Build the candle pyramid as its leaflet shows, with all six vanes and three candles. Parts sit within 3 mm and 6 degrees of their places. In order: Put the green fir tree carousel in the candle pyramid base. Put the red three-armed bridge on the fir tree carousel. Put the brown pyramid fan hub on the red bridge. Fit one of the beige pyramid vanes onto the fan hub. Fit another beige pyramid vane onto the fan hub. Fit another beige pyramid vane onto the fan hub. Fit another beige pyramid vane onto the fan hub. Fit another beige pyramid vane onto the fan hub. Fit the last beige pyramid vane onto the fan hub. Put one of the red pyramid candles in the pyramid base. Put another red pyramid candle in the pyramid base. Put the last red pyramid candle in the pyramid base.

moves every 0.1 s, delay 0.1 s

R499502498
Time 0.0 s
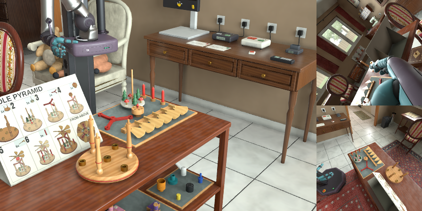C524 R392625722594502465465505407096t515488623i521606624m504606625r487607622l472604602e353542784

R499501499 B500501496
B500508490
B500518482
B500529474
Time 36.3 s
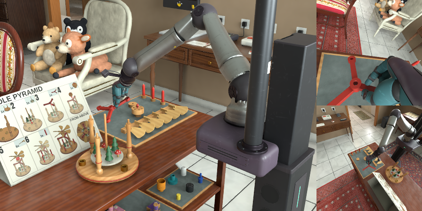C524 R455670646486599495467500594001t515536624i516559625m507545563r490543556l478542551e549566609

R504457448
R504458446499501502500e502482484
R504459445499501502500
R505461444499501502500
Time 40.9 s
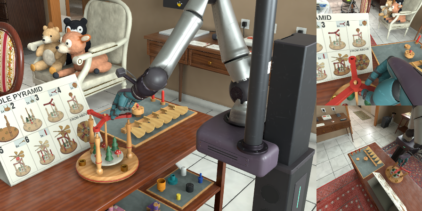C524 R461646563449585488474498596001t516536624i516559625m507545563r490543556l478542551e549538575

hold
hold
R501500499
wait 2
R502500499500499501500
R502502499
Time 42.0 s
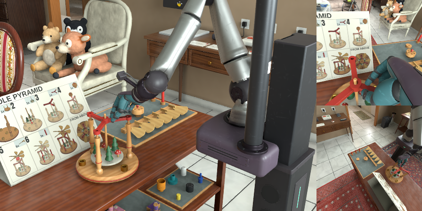C524 R461648563448585487473498596001t516536624i516559625m507545563r490543556l478542551e546540576

R502511499
R502508499
hold
hold
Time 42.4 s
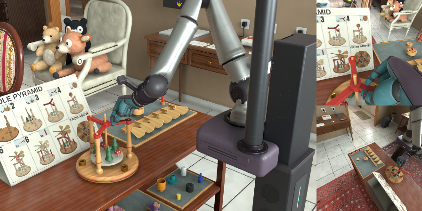C524 R461652563448585487473498596001t516536624i516559625m507545563r490543556l478542551e543542578

hold
Rt502512496i502488496
Rt500504499i500496499
Rt500499500i500501500
Rt500497500i500503500
Rt500495500i500505500
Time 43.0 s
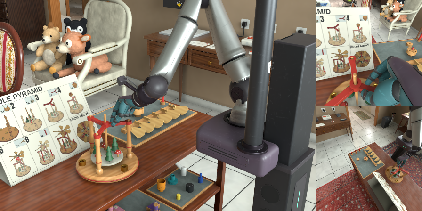C524 R461652563448585487473498596003t516535624i516561625m507545563r490543556l478542551e542542578

Rt500490500i499509500m500499505r500500503l500499504
Ri499506500m500498507r500499504l500499503
Ri499503500m499499508r500498507l501498505
Rt499498500m499500506r500499504l500500503
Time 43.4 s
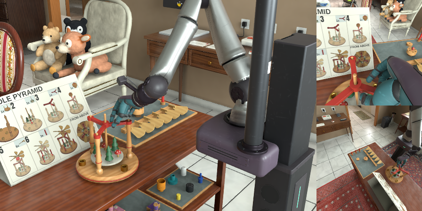C524 R461652563448585487473498596015t516526624i516569625m507543567r490542559l478541553e542542578

Rm500501503r500501503l500501503
R502500499m500500502r500500502l500500502
R504495500m500500502r500500502l501500502
R507490502500501501500t500494500i500506500
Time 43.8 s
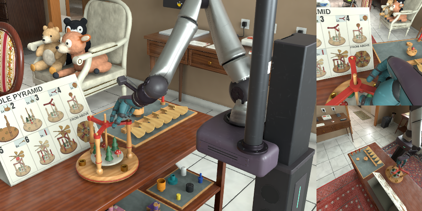C524 R461652563448585487473498596017t515524624i515569625m506543573r490542564l478540557e542542578

R511486509500503500500t500482500i499518500r500499501l501500501
R514487519499507500500t500478500i499522500r500499501l500499501
R514493534499512499500t500484500i500516500
R513502547500516499500r500500501l500499501
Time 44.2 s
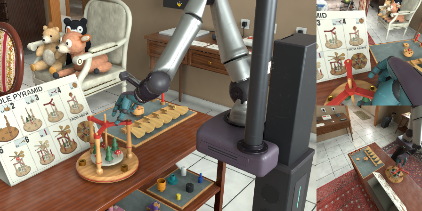C524 R463648566448585489476498597041t515509625i514586626m506543574r490540565l479540559e548539576

R513509557500519498500e497513524
R513512562500521498500e493517529
R514513564499523498500
R514513564499523499500
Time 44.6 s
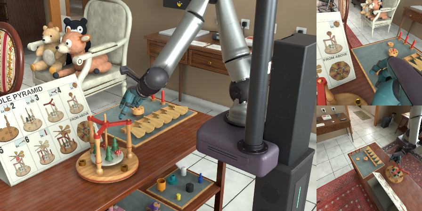C524 R467650584448585499496498600052t515501624i515592626m506543574r490540566l478539560e551539579

R514513564500523499500
R514513564500523498500
R514513565500523498500
R514513565499522498500
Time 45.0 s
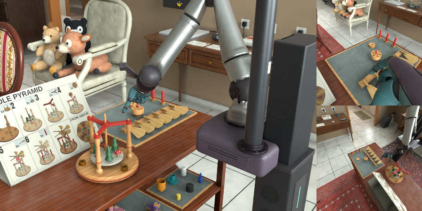C524 R471654607451586512523499597052t515501624i515592626m506543574r490540566l478539560e550543585

R514513565499522499500e489530534
R514513565499523499500
R513513565499523499500
R513513565499523499500
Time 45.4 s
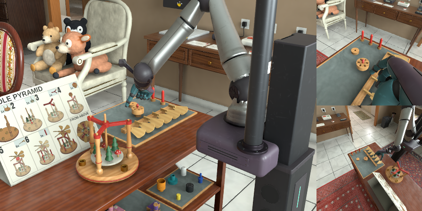C524 R475659630458588523548500588052t515501624i515592626m506543574r490540566l478539560e549549593

R512513564499522499500
R512515561499521499500
R509521551499517499500
R505528539500513500500
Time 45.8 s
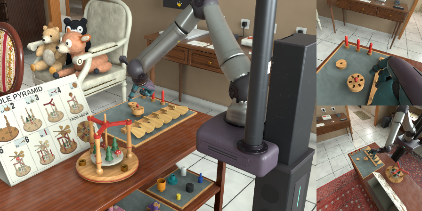C524 R479663652467589532569500572052t515501624i515592626m506543574r490540566l478539560e546557601

R502528524500507500500
R500524512
R500514504
R500507500
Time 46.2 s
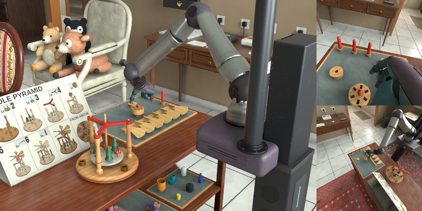C524 R480672663471589535577500564052t515501624i515592626m506543574r490540566l478539560e542567607

hold
hold
hold
hold
R500506501
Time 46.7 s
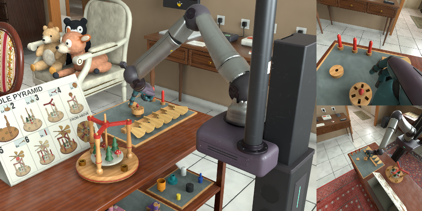C524 R480674664471589535577500564052t515501624i515592626m506543574r490540566l478539560e541568607

R499512502
R497521503
R497526503
R498525503
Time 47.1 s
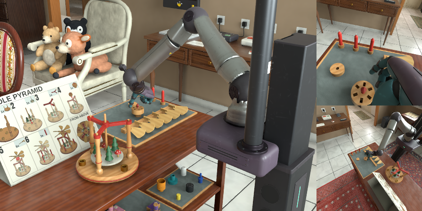C524 R479678665471589535577500564052t515501624i515592626m506543574r490540566l478539560e540570608

R500520502
R500512500
hold
hold
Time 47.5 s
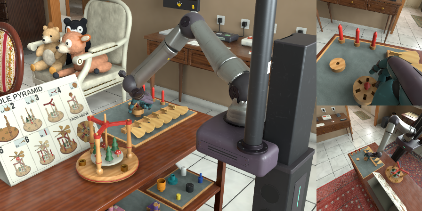C524 R478685666471589535577500564052t515501624i515592626m506543574r490540566l478539560e537576610

Rt500505500i500496500
R502500499500501500500
Rt500505500i500496500
Rt500504500i500496500
Rt500504500i500496500
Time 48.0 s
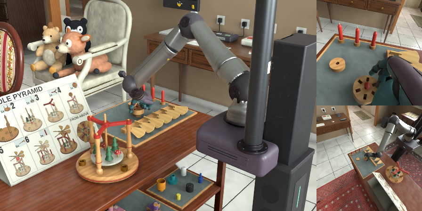C524 R478685666471589535577500563045t515506624i515589626m506543574r490540566l478539560e537576610

Rt500504500i500496500
Rt500504500i500496500
R501500499t500504500i500496500
Rt500504500i500495500
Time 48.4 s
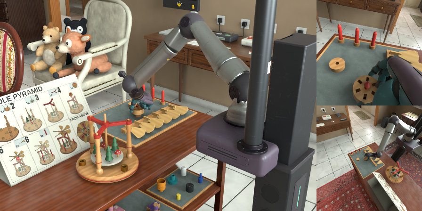C524 R478685666471589535577500563038t515510624i515583626m506543574r490540566l478539560e537576610

Rt500499500
Rt501502500r500500499
Rt501508499i501493499m500500497r500500497l501500498
Rt501510499
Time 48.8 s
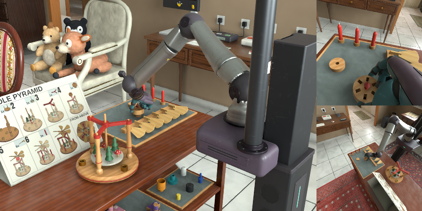C524 R478685666471589535577500563037t515510624i515581626m506543574r490540566l478539560e537576610

Rt500510499i500492499m500500497r500500497l501501497
Ri500491499m500500497r500500497
Rm500500497r500500497l501500497
Rm500500497r500500497l500500498
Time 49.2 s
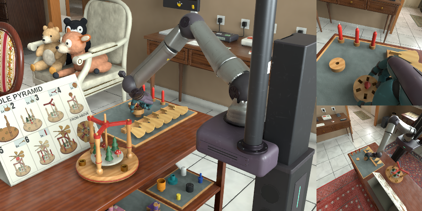C524 R478685666471589535577500563034t515513624i515581625m506543570r490540562l479540556e537576610

hold
Rm500500497r500501497l500500498
R501497499
R501490499m500500497r500501498l500501498
R500481494500498500500
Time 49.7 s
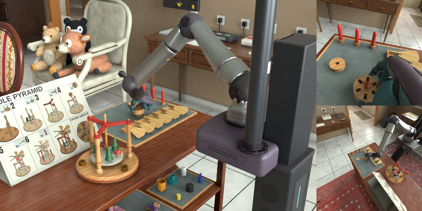C524 R478685666471589535577500563034t515513624i515581625m506543566r490541558l479540553e537576610

R498472486500496500500m500501498r500501498l500501499
R495468473500493501500
R492468458500489501500
R489469447500486500500m500501499r499501499l500501499e501482487
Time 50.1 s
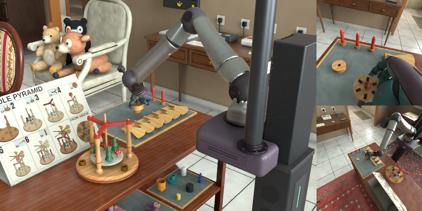C524 R477677662470589534575500566035t515513624i515581625m506544563r490542556l478541552e539569607

R488470440500484500500
R487471438500483500500
R487471438500483500500
R487471438500483500500
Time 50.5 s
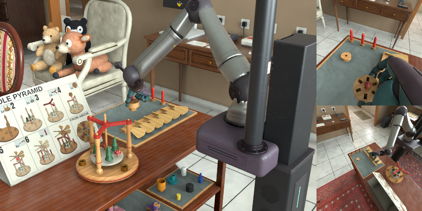C524 R473666643464589528562500578035t515513624i515581625m506545563r490543556l478542551e542558600

R487470438500483500500
R487470437500483500500
R487470438500483501500
R487471438499484501500
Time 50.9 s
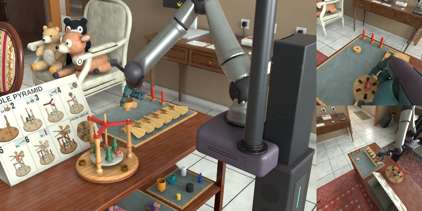C524 R468656621459589521545500589035t515513624i515581625m506545563r490543556l478542551e545549590

R487471439499484500500
R487471439499483500500e500493488
R487470438500483500500e500494489
R487470438500483501500e499495490
